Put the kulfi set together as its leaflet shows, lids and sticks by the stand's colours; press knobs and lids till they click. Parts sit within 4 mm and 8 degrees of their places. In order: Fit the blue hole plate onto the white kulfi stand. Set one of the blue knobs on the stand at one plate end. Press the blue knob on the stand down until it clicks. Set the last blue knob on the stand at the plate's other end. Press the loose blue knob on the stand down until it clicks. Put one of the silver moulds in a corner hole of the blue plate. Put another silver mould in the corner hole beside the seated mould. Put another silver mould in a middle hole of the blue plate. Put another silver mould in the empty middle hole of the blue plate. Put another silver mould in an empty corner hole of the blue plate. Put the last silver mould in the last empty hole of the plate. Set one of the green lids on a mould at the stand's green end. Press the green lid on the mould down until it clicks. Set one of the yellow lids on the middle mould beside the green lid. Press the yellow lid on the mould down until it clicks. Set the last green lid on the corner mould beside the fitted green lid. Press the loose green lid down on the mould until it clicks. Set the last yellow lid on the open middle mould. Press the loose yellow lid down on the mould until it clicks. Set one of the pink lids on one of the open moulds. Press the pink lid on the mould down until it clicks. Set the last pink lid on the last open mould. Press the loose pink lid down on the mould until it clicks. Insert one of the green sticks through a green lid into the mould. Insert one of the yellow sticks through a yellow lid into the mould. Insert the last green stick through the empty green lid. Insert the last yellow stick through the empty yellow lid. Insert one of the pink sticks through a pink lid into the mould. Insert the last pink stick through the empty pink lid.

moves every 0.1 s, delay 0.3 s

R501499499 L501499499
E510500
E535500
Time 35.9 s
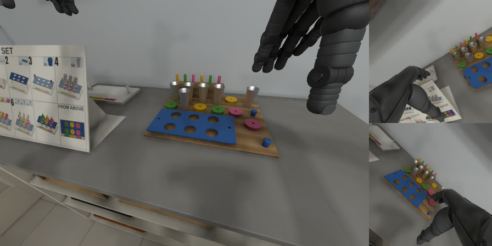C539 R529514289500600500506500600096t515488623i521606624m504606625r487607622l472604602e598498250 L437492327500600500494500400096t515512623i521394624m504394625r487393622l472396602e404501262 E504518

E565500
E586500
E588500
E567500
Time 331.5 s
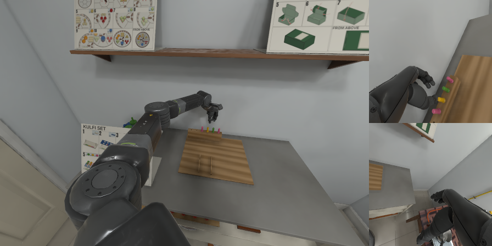C536 R607520243499600500576500565096t515488623i521606624m504606625r487607622l472604602e613523173 L547622427500600499430500428023t515472625i524434626m507434625r490460566l479461560e472567357 E550535

L500505499
L499504499
hold
L499501499
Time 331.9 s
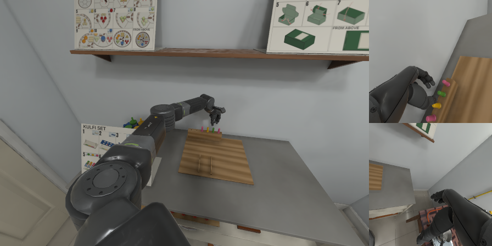C536 R607519243500600500576500565096t515488623i521606624m504606625r487607622l472604602e613523173 L551627427500600500430500429023t515472625i524434626m507434625r490460566l479461560e478570356 E550535

L500499499
hold
hold
hold
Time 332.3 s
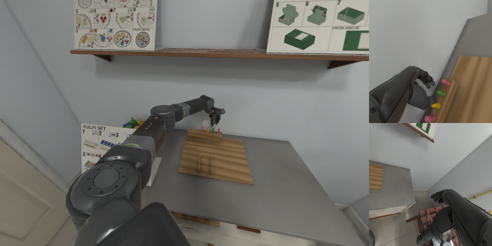C536 R607519243499600500576500565096t515488623i521606624m504606625r487607622l472604602e613523173 L551628427500600500430500429023t515472625i524434626m507434625r490460566l479461560e478570356 E550535

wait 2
L499498498
hold
L498499499
L499499499
hold
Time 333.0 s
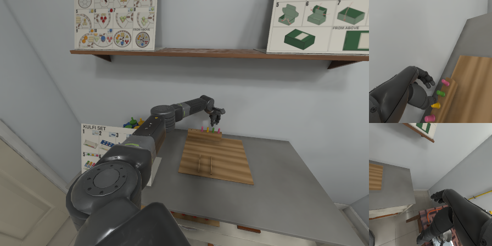C536 R607520243499600500576500565096t515488623i521606624m504606625r487607622l472604602e613523173 L551627427500600500430500429023t515472625i524434626m507434625r490460566l479461560e478570356 E550535

hold
L500508499
L500517499
L500525499
L500524499e508509497
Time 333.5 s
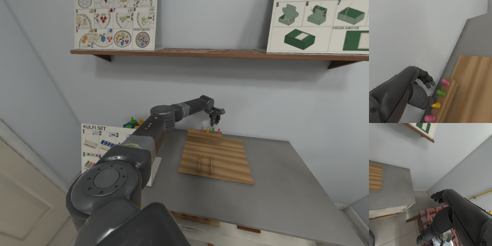C536 R607519243500600500576500565096t515488623i521606624m504606625r487607622l472604602e613523173 L551628427500600500430500429023t515472625i524434626m507434625r490460566l479461560e478571356 E550535

L500521499
L499516499
L500509498
hold
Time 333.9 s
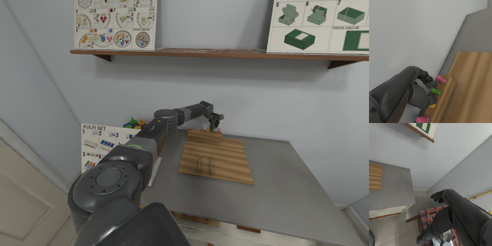C536 R607520243500600500576500565096t515488623i521606624m504606625r487607622l472604602e613523173 L551638427500600500430500429023t515472625i524434626m507434625r490460566l479461560e480574355 E550535

L499499499
Lt500495500i500505500m500503500
Lt500493500i500507500m500505500
Lt500493500i500507500m500505500
Lt500494500i500507500m500505500
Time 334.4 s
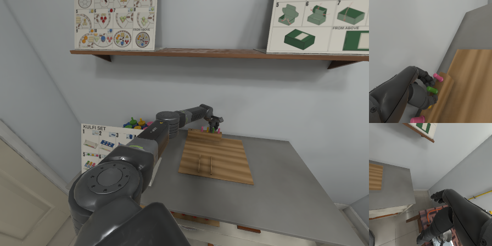C536 R607520243499600500576500565096t515488623i521606624m504606625r487607622l472604602e613523173 L551641427500600500430500429023t515472625i524434626m507434625r490460566l479461560e482576354 E550535

Lt500494500i500507500m500505500
Lt500497499i500506499m500506500
Lt500499499i499502499m500506500
Lt501493498i499505498m500501499
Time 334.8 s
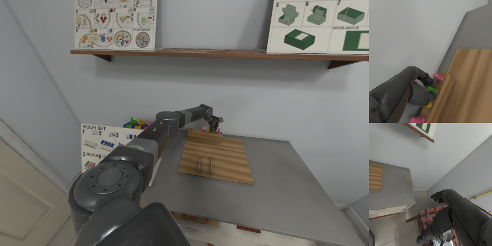C536 R607520243499600500576500565096t515488623i521606624m504606625r487607622l472604602e613523173 L551641427500600500430500429009t515465625i524442626m507439625r490460566l479461560e482576354 E550535

Lr500500499l500500499
Ll500500498
Li499504499r500499498
hold
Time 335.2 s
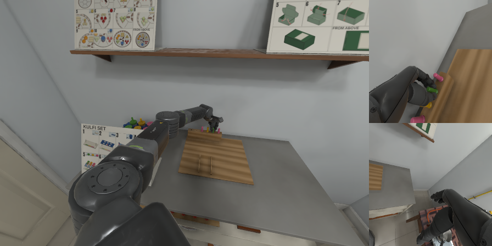C536 R607520243499600500576500565096t515488623i521606624m504606625r487607622l472604602e613523173 L551641427500600500430500429006t515465625i524444626m507444626r490460566l479461560e481576354 E550535

hold
L500485499
L500471499
L500455499
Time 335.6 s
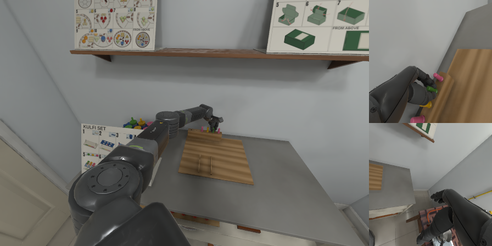C536 R607520243499600500576500565096t515488623i521606624m504606625r487607622l472604602e613523173 L551641427500600500430500429005t514463625i525444626m507442626r490459564l479460558e481576354 E550535

L499447498
L497442499
L494441499m499503499e490472504
L486443499500498500500
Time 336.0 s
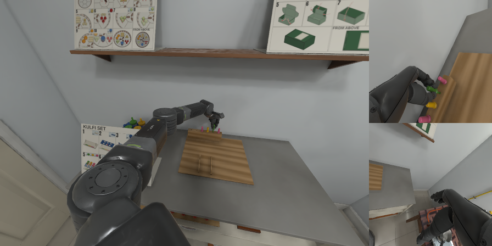C536 R607520243499600500576500565096t515488623i521606624m504606625r487607622l472604602e613523173 L551632427500600500430500429005t514463625i525444626m507442626r490459564l479460558e478572355 E550535

L476447500500496501500
L464457501500492501500
L455466501500488500500
L448477501500487500500
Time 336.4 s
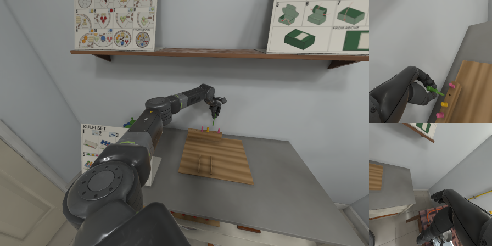C536 R607520243499600500576500565096t515488623i521606624m504606625r487607622l472604602e613523173 L548609427500600500430500428005t514463625i525444626m506442625r490459564l479460558e473561357 E550535

L444484502499488500500
L443490502499490500500
L442492502500491500500
L442494501500489500500
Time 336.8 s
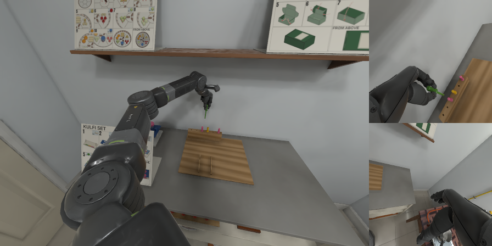C536 R607519243499600500576500565096t515488623i521606624m504606625r487607622l472604602e613523173 L531595428500600501442500419005t514463625i525444626m506443625r490459564l479460558e458556357 E550535

L442495501500486500500
L442496501499484500500
L442496502500485501500
L442497502500486501500
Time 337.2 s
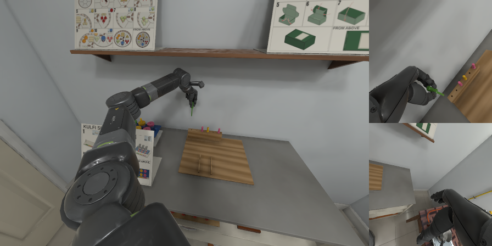C536 R607519243499600500576500565096t515488623i521606624m504606625r487607622l472604602e613523173 L508592429500600501454501411005t514463625i525444626m506443625r490459564l479460558e441556352 E550535

L443498501500486500500
L443498502500486500500
L443498502500487500500
L443499502500487500500
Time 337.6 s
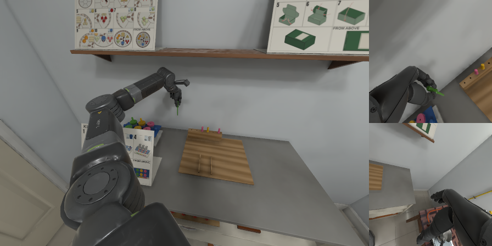C536 R607519243500600500576500565096t515488623i521606624m504606625r487607622l472604602e613523173 L484591430500600500474500403005t514463625i525444626m506443625r490459564l479460558e428557346 E550535

L442499502500486501500
L442499502500486501500
L443498502500485500500
L443498502500485500500e488503491
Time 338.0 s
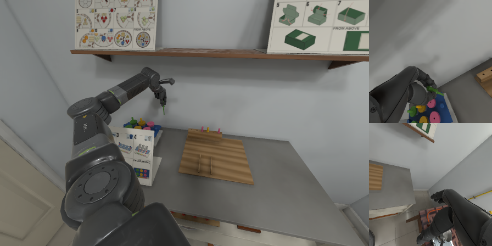C536 R608519243500600500576500565096t515488623i521606624m504606625r487607622l472604602e613523173 L461591431500600500493500400005t514463625i525444626m506443625r490459564l479461558e418557340 E550535

L443498502500486500500e490504492
L443499502500489501500e492503493
L443498502500490501500e494500495
L444498502500489501500e497500498
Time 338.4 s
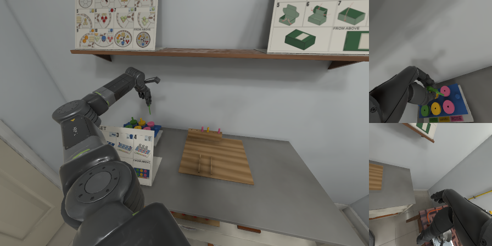C536 R608519243500600500576500565096t515488623i521606624m504606625r487607622l472604602e613523173 L438590432500600500513500401005t514463625i525444626m506443625r490459564l479460558e413557335 E550535

L444498502500488500500e499500500
L449500502500488500500e502500503
L456502502500489501500e505500505
L469507501500492501500
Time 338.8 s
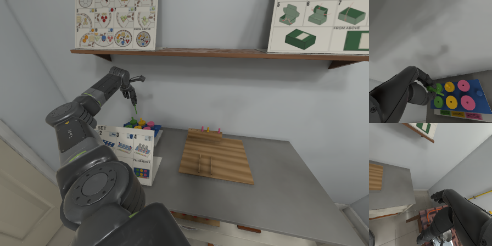C536 R608519243500600500576500565096t515488623i521606624m504606625r487607622l472604602e614523173 L414590432500600500529500404005t514463625i525444626m506443625r490459564l479460558e411557333 E550535

L481510501
L492510500
L499508500
L501505499
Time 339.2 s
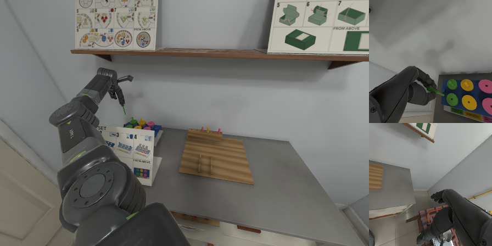C536 R608519243500600500576500565096t515488623i521606624m504606625r487607622l472604602e614523173 L396592433500600499543499410005t514463625i525444626m506443625r490459564l479460558e412558334 E550535

L501503499
L501501499
L502500500
hold
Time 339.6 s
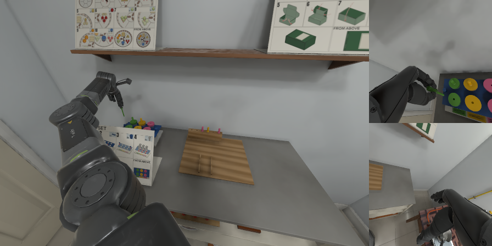C536 R608519243500600500576500565096t515488623i521606624m504606625r487607622l472604602e614523173 L393596433500600499543500410005t514463625i525444626m506443625r490459564l479460558e412558334 E550535

hold
L501499499
hold
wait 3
L503499499
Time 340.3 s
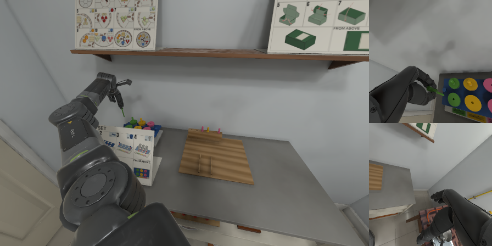C536 R608519243500600500576500565096t515488623i521606624m504606625r487607622l472604602e614523173 L393597433500600500543500410005t514463625i525444626m506443625r490459564l479460558e412558334 E550535

hold
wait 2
L503510498501500500500
L505523496503500501500
L506532494503500501500
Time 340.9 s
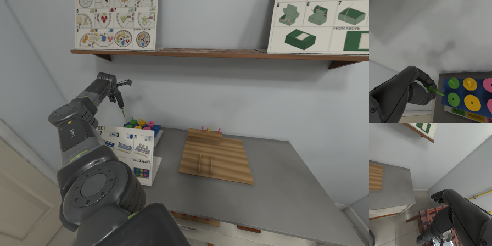C536 R608519243500600500576500565096t515488623i521606624m504606625r487607622l472604602e614523173 L394597433500600500543500410005t514463625i525444626m506443625r490459564l479460558e411558333 E550535

L507534494503500501500
L505530496
L503523497
L502514499
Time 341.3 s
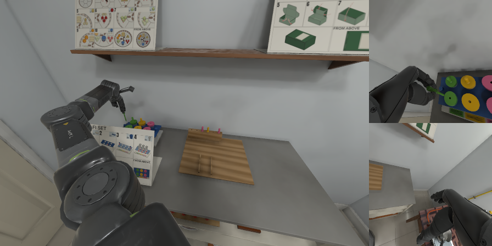C536 R608519243500600500576500565096t515488623i521606624m504606625r487607622l472604602e614523173 L395607432498600503543503410005t514463625i525444626m506443625r490459564l479460558e408558330 E550535

L502507500
L501502500
hold
L501499499
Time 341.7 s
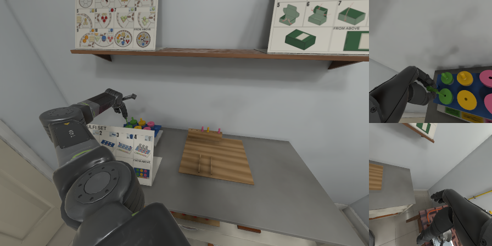C536 R608519243500600500576500565096t515488623i521606624m504606625r487607622l472604602e614523173 L396616431498600504543504410005t514463625i525444626m506443625r490459564l479460558e407559329 E550535

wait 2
L501502499
L500506499
L501508499
L501507500
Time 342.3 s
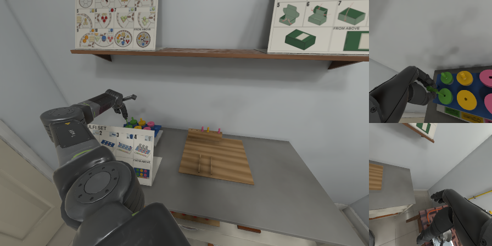C536 R608519243500600500576500565096t515488623i521606624m504606625r487607622l472604602e614523173 L396616431498600504543504410005t514463625i525444626m506443625r490459564l479460558e407559329 E550535

hold
L501500499
hold
L501499499
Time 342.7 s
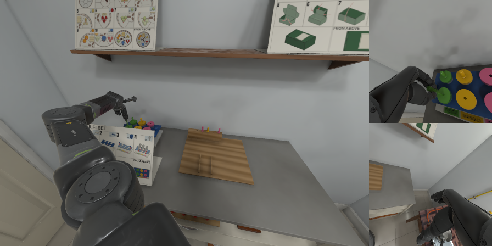C536 R608519243500600500576500565096t515488623i521606624m504606625r487607622l472604602e614523173 L396620431498600504543504410005t514463625i525444626m506443625r490459564l479460558e408559329 E550535

hold
L501505500
L502516499
L502524499
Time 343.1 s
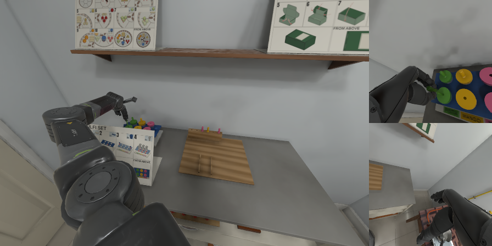C536 R608519243500600500576500565096t515488623i521606624m504606625r487607622l472604602e614523173 L396620431498600504543504410005t514463625i525444626m506443625r490459564l479460558e408559330 E550535

L502526500
L501523500
L501518500
L501511499
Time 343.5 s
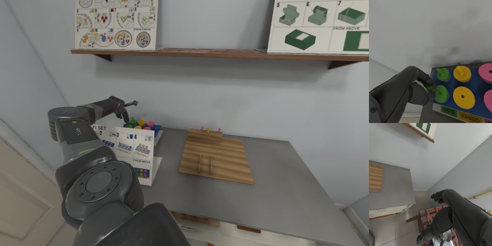C536 R608519243500600500576500565096t515488623i521606624m504606625r487607622l472604602e614523173 L396627431498600504543504410005t514463625i525444626m506443625r490459564l479460558e409559331 E550535

hold
hold
hold
hold
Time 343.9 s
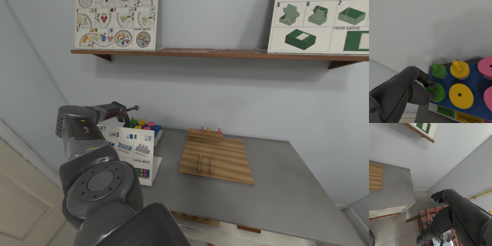C536 R608519243500600500576500565096t515488623i521606624m504606625r487607622l472604602e614523173 L396634431498600504543504410005t514463625i525444626m506443625r490459564l479460558e411559333 E550535

Lt501496499i499504499m500501500
Lt500499500i500501500
Lt500501500i500499500m500499500
Lt500501500i500499500
Lt500502500i500498500m500498500
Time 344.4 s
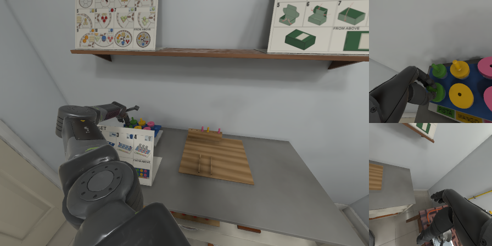C536 R608519243500600500576500565096t515488623i521606624m504606625r487607622l472604602e614523173 L396634431498600504543504410005t514463625i525444627m506442626r490459564l479460558e412559334 E550535

Lt500503500i500497500m500497500
Lt500505500i499493500m500494500
Lt501507499i499491499m500492499r500500501l500500501
Lt501505499i499494499m500495500r500500502
Lm500499500l500500501
L501497499r500501501l500500501
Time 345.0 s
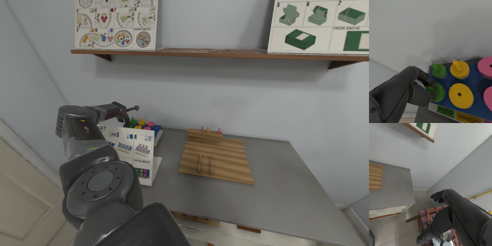C536 R608519243500600500576500565096t515488623i521606624m504606625r487607622l472604602e614523173 L396634431498600504543504410013t514467625i525440627m506438626r490459564l479460558e412559334 E550535

L501486499i500501500
L502473499i500499500m500499500
L506459499500501500500i500499500e490502488
L513453499500502500500
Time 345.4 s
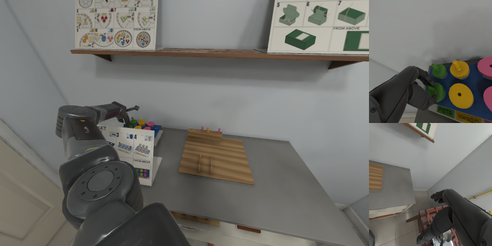C536 R608519243500600500576500565096t515488623i521606624m504606625r487607622l472604602e614523173 L396634431498600504543504410023t515472624i524434626m506434625r490459566l478461559e411559333 E550535

L529459498500507500500
L545472498499511500500i500501500
L555481498499513500500
L559486498499513500500
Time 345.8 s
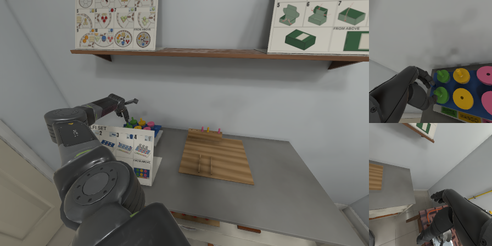C536 R608519243500600500576500565096t515488623i521606624m504606625r487607622l472604602e614523173 L398620431499600504542504409024t515472624i524433626m506433625r490460566l478461559e408560329 E550535

L559489498500512500500
L560492499500511500500
L558494498499512500500
L558495498499515500500
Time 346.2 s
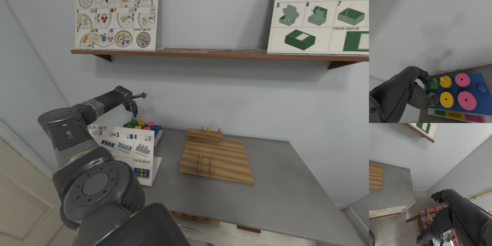C536 R608519243500600500576500565096t515488623i521606624m504606625r487607622l472604602e614523173 L417611431499600503527504404024t515472624i524434626m506433625r490460566l478461559e407559329 E550535

L559496497499517500500
L559497498499517500500
L558497498499516500500
L558498498500515500500
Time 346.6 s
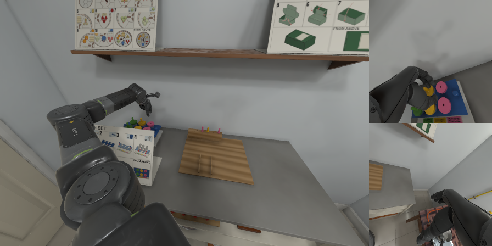C536 R608519243500600500576500565096t515488623i521606624m504606625r487607622l472604602e614523173 L441609431499600503509503400023t515472624i524434626m506433625r490460566l478461559e411558333 E550535

L558499497500514499500
L560499497500514499500
L558498498500515500500
L558498498499516500500
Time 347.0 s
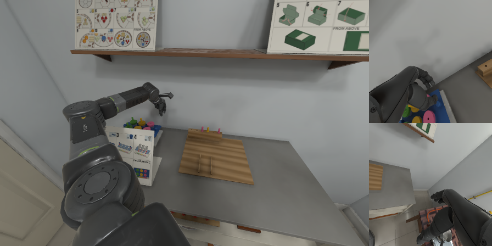C536 R608519243500600500576500565096t515488623i521606624m504606625r487607622l472604602e613523173 L464608430499600502487502401023t515472624i524434626m506433625r490460566l478461559e418558339 E550535

Re500500500 L558499497499517500500e532497517
L558499497500517500500
L558497498501514500500
L558499497500511500500
